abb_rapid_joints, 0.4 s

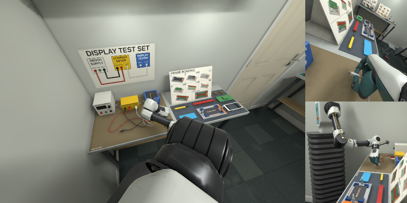R joints -9 36 98 5 -112 144, 256 -533 27, 12 -15 -98, -77 -63 0, 0, tips 17 36 106, 19 54 108, 6 45 62, -10 42 56, -22 42 51. Torso joints 455. Base. Head -55 46. Camera 35 -72 706, 40 -57 -72, -82 -57 0
MoveAbsJ [-9.1,36.1,97.5,5.1,-111.5,143.7], vmax, fine, tool0;
g_MoveTo 0.0;
Set_thumb [17.2,36.0,106.1];
Set_index [19.4,53.5,108.4];
Set_middle [6.4,45.2,62.2];
Set_ring [-10.5,42.3,56.3];
Set_little [-22.1,42.0,51.1];
Set_torso [454.8];
Set_base [0.0,0.0,0.0];
Set_head [-55.1,45.9];

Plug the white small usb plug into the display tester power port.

MoveAbsJ [4.1,31.3,79.0,0.8,-108.3,143.0], vmax, fine, tool0;
g_MoveTo 0.2;
Set_thumb [18.5,47.4,100.3];
Set_index [21.0,41.7,100.5];
Set_middle [6.4,44.4,62.7];
Set_ring [-10.6,42.5,56.0];
Set_little [-21.7,42.1,51.2];
Set_base [-0.1,0.0,0.0];
